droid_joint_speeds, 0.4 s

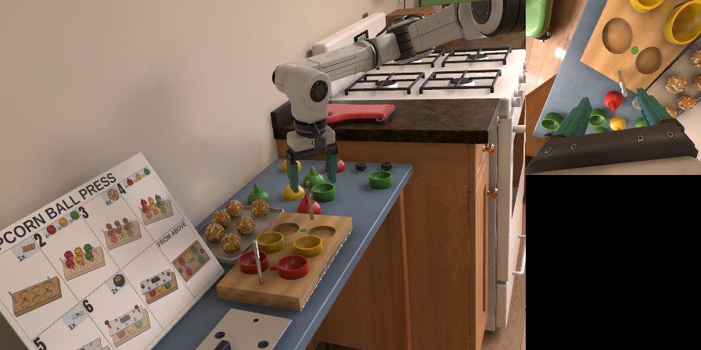R joints 61 75 -99 112 -116 90 -75, 732 -42 115, 9 -11 -99, 79 61 1, 81. Torso joints 491. Base. Camera 388 1077 598, 36 -86 -36, -93 -33 -14

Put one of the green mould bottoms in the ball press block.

[0.39, 0.11, -0.07, -0.26, 0.09, -0.26, -0.60, 0.13, 0.000, 0.000, 0.000, 0.000]
